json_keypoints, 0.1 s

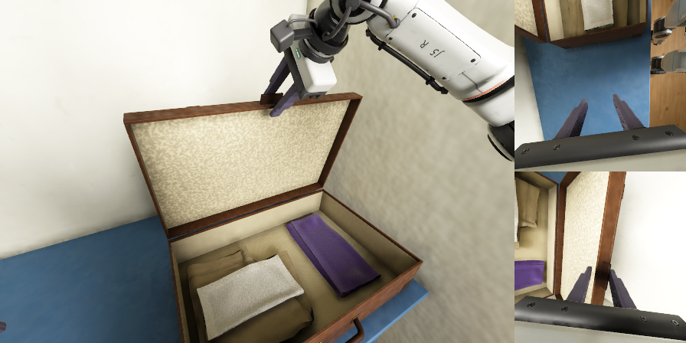R 583 -271 506, 76 3 -65, 65 3 76, 40. L 378 238 272, 25 -3 -97, -96 -11 -25, 60. Base. Head -24 30. Camera 153 -37 596, 79 -36 -50, -41 -91 0
{"right": {"points": [491.8, -274.3, 583.4, 564.0, -271.8, 482.9, 602.7, -270.3, 528.7]}, "left": {"points": [347.9, 241.3, 388.4, 339.8, 233.2, 262.5, 416.6, 242.2, 282.3]}, "base": [0.0, 0.0, 0.000], "head": [-0.422, 0.519]}

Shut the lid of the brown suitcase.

{"right": {"points": [478.2, -275.9, 580.6, 550.3, -273.3, 480.1, 588.9, -271.8, 525.6]}, "head": [-0.420, 0.520]}
